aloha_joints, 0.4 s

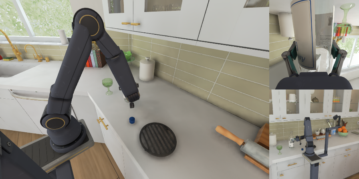R joints 15 26 -1 135 -84 -68 16, 493 111 144, 45 83 -34, -89 45 -8, 80. Camera 164 -389 512, 50 66 -56, 80 -61 0
[0.256, 0.460, -0.017, 2.350, -1.471, -1.181, 0.271, 0.83]

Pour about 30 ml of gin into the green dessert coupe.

[0.281, 0.556, -0.029, 2.348, -1.482, -1.203, 0.246, 0.73]
